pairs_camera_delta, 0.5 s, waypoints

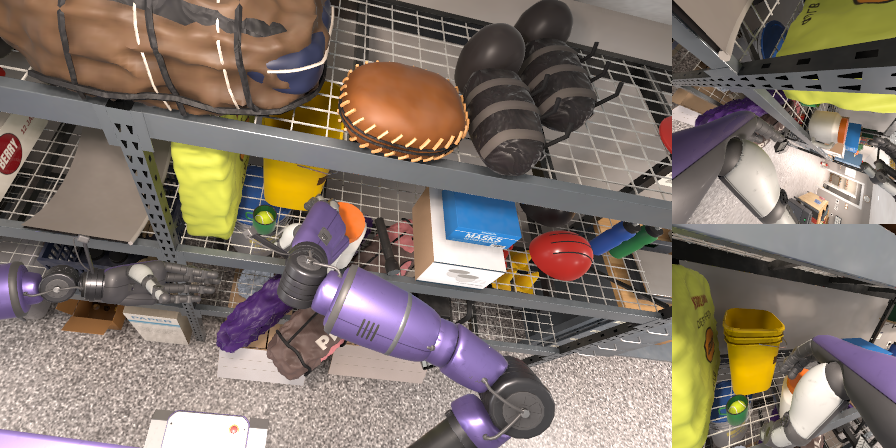R -112 7 1111, -43 5 90, 66 -66 35, 117, tips 26 10 218, 41 154 219, 11 154 219, -18 70 116, -38 68 104. L -408 176 1159, 97 20 -15, -16 8 -98, 168, tips 23 53 200, 37 -185 217, 7 -226 209, -26 -219 199, -57 -199 168. Camera 2442, 20 -50 -85

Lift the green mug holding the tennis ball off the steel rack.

R: position x=-40 y=-17 z=+77 rotation rx=+2.7 ry=-1.9 rz=+12.2 grip=-1 thumb thumb_x=-1 thumb_y=+0 thumb_z=+0 index index_x=+0 index_y=+0 index_z=+0 middle middle_x=+0 middle_y=+0 middle_z=+0 ring ring_x=+0 ring_y=+0 ring_z=+0 little little_x=+1 little_y=+0 little_z=+0 | L: position x=+8 y=+40 z=+109 rotation rx=-14.3 ry=+2.5 rz=-27.2 thumb thumb_x=+0 thumb_y=+0 thumb_z=-1 index index_x=+0 index_y=-6 index_z=-3 ring ring_x=+0 ring_y=+1 ring_z=+0 little little_x=+1 little_y=+2 little_z=+1
